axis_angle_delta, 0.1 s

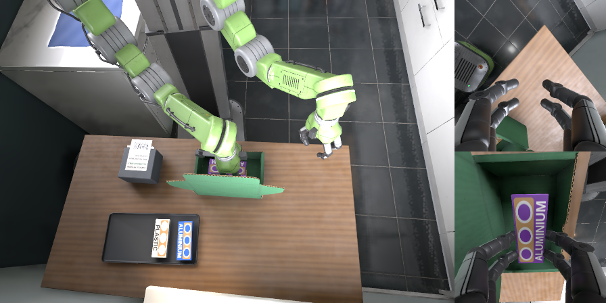R 474 165 946, 1 8 -100, -99 13 0, 42, tips 19 -28 146, 18 30 146, -18 29 146, -18 -28 146. L 427 432 969, 12 8 -99, 81 57 14, 38, tips 18 27 147, 18 -27 147, -18 -27 147, -18 27 147. Base. Camera 705 198 1717, -35 -6 -94, 5 100 -8

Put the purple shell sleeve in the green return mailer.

right position: 0.3 0.5 -3.1; rotation: 0.71 -0.70 -0.01 0.5; gripper: 2.7; thumb: 0.0 1.3 -0.3; index: 0.0 -1.8 -0.5; middle: 0.0 -2.0 -0.5; ring: 0.0 1.9 -0.6
left position: 0.0 0.0 0.0; gripper: 3.8; thumb: 0.0 0.0 -0.1; index: 0.0 0.0 0.0; middle: 0.0 0.0 0.0; ring: 0.0 0.0 0.0
base: 0.0 0.0 0.0
